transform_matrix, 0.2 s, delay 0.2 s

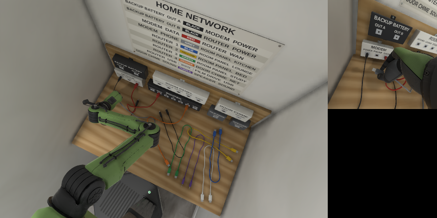R 341 -537 914, 24 -22 -95, -21 -96 17, 4, tips 16 34 124, 16 60 125, 7 45 62, -10 43 55. Base. Camera -133 -318 2063, 17 -26 -95, -84 -55 -1
matrix: 0.948 -0.209 0.241 0.341 -0.157 -0.963 -0.219 -0.537 0.278 0.170 -0.945 0.914; gripper: 0.004; thumb: 0.016 0.034 0.124; index: 0.016 0.060 0.125; middle: 0.007 0.045 0.062; ring: -0.010 0.043 0.055
base: 0.000 0.000 0.000

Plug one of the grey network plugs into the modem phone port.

matrix: 0.701 -0.658 0.276 0.347 -0.572 -0.749 -0.334 -0.574 0.427 0.076 -0.901 0.901; gripper: 0.000; thumb: 0.019 0.058 0.114; index: 0.020 0.037 0.115; ring: -0.010 0.043 0.056
